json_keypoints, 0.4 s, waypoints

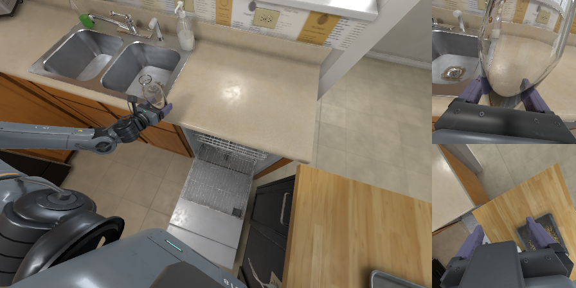R 464 -523 1379, 23 -4 -97, -14 -99 1, 94. L 450 440 1003, 92 10 -38, 10 -99 -1, 76. Base. Camera 209 27 1548, 32 17 -93, 48 -88 0
{"right": {"points": [436.4, -518.5, 1495.1, 472.2, -466.7, 1378.1, 456.5, -579.6, 1378.9]}, "left": {"points": [339.8, 428.2, 1048.3, 455.2, 391.9, 1002.6, 445.5, 487.9, 1003.6]}, "base": [0.0, 0.0, 0.000]}

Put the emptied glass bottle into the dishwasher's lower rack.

{"right": {"points": [436.6, -518.4, 1495.2, 472.3, -466.6, 1378.2, 456.7, -579.5, 1378.9]}, "left": {"points": [340.1, 428.4, 1048.8, 455.1, 396.9, 1003.3, 446.3, 483.3, 1004.0]}, "base": [-2.7, -2.3, -0.013]}
